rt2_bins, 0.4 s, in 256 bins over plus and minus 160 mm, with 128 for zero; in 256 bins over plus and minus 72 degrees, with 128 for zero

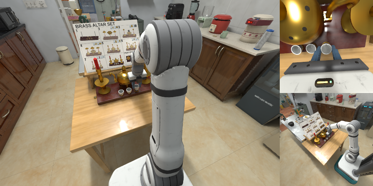R 545 -90 72, 17 -1 -99, -4 -100 0, 35. Base. Head -23 43. Camera 0 118 550, 67 -29 -68, -39 -92 0

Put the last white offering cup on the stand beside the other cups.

0 129 129 126 128 128 128 255 128 128 128 128 128
